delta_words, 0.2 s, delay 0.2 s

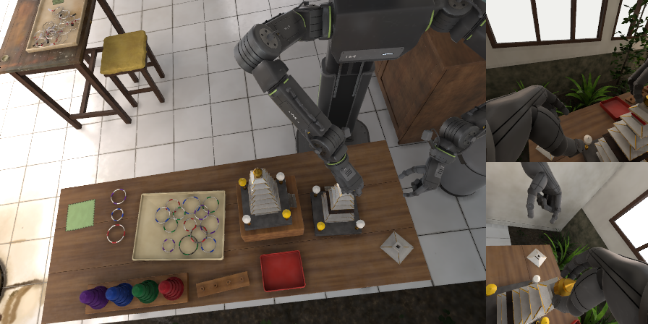R 188 947 337, -1 100 1, 67 1 -74, 29, tips 14 19 104, 20 60 105, 5 60 105, -8 34 51, -18 34 46. L 352 957 331, -64 77 -2, -2 0 100, 29, tips 12 -11 105, 12 -67 106, 6 -37 62, -8 -34 55, -18 -33 50. Base. Camera 2073, -12 90 41, 99 14 0

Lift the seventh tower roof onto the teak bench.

R up 1 cw 46 open 1t499500500i500500500r500500503l500499505 L right 0 tipaway 0 close 1t500500500i500500500m500500499r500500500l500500499 B500500500
